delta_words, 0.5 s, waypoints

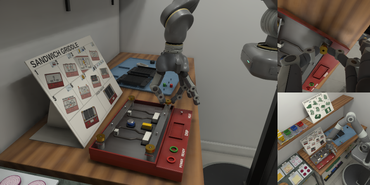R 120 351 713, -1 100 0, 98 1 18, 19, tips 0 -23 176, 30 99 175, 0 19 177, -30 99 175. Base. Camera 1301, 1 42 91, 100 -3 0

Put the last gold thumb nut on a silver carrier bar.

R down 4 tipaway 0 close 15t500509497i500500500m500487496r500500500
